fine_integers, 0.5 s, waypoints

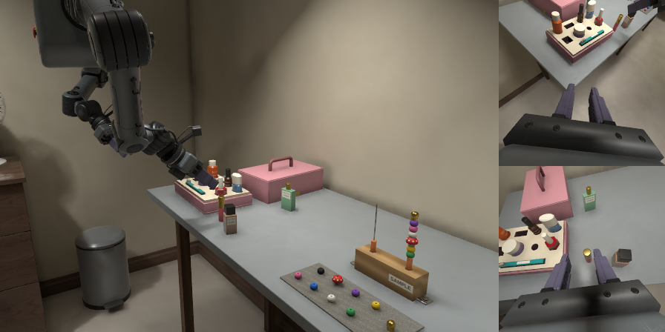R 296 -308 127, 73 10 -68, 13 -99 0, 44. L 141 103 148, 50 -54 -68, -73 -68 0, 29. Base. Camera -67 -1310 453, 43 87 -26, 90 -44 -1
29563,-30782,12655,-28253,-1835,-12328,4384,14146,10270,14750,23980,-10444,10563,2880,0,0,0

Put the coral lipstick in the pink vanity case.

29219,-31793,12654,-28293,-1812,-12296,4384,14142,10284,14752,23987,-10444,10561,2880,6,-3,0
